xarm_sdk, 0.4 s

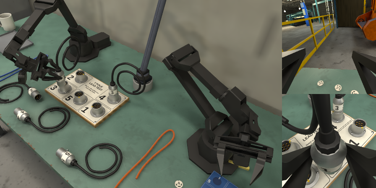R 341 -159 159, -65 43 -63, 55 84 0, 39. L 249 608 229, 93 37 -6, 35 -91 -20, 66. Camera 633 660 794, -50 -53 -68, -73 68 1
right.set_servo_cartesian([341.2, -159.4, 159.1, 179.6, -51.1, 147.0])
right.set_gripper_position(506)
left.set_servo_cartesian([249.5, 608.4, 229.4, -107.1, -77.6, -51.6])
left.set_gripper_position(850)

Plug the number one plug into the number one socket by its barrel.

right.set_servo_cartesian([361.5, -79.8, 158.7, 180.4, -51.6, 133.0])
right.set_gripper_position(448)
left.set_servo_cartesian([249.4, 608.4, 229.5, -107.1, -77.6, -51.7])
